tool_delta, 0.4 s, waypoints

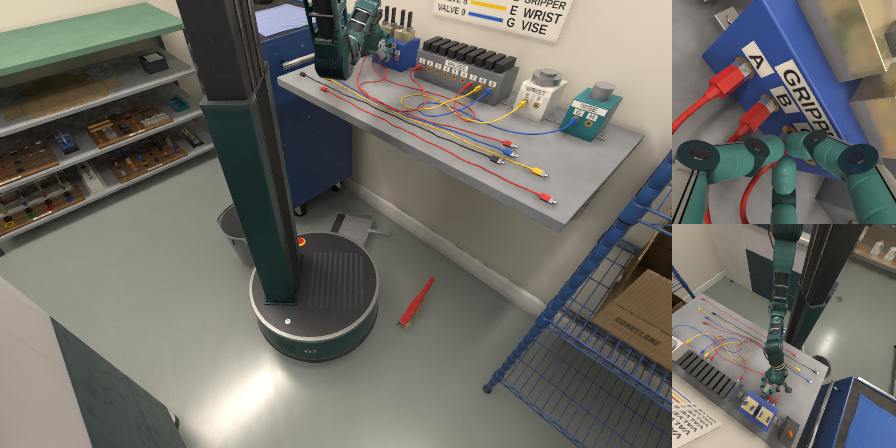R 160 454 1266, 58 67 46, 80 -38 -47, 4, tips 0 -9 149, 9 5 153, -11 6 150. Base. Camera 1391, -2 72 69, 100 3 0

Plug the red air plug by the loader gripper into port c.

R509506510499501501508t500521486i499499500m530483475 B500500500
